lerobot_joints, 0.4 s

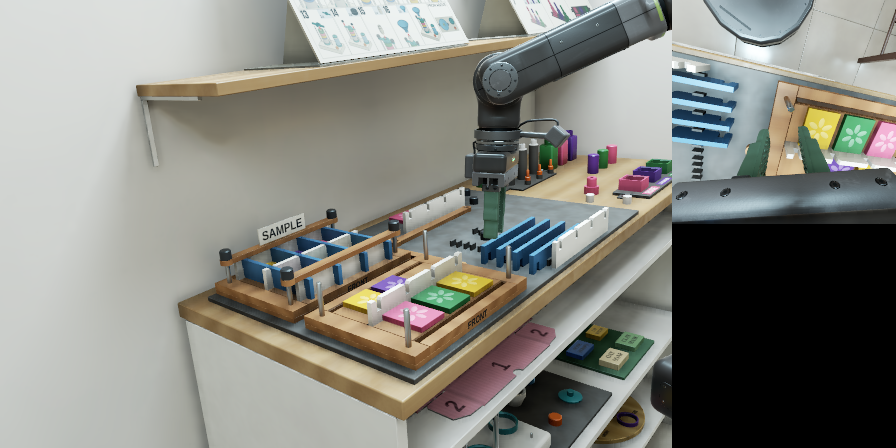R joints -53 15 96 5 65 11, 331 288 108, -3 10 -99, -64 76 10, 32. Torso joints 327. Base. Camera -386 845 414, 88 -36 -30, -40 -91 -9
{"j1.pos": -53.4, "j2.pos": 15.3, "j3.pos": 96.3, "j4.pos": 5.4, "j5.pos": 65.2, "j6.pos": 11.2, "grip.pos": 29, "t1.pos": 326.8, "forward.pos": 0.0, "left.pos": 0.0, "turn_left.pos": 0.0}

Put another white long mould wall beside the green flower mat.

{"j1.pos": -46.0, "j2.pos": 10.9, "j3.pos": 99.4, "j4.pos": 4.1, "j5.pos": 68.0, "j6.pos": -12.6, "grip.pos": 29, "t1.pos": 326.8, "forward.pos": -0.1, "left.pos": 0.1, "turn_left.pos": 0.0}
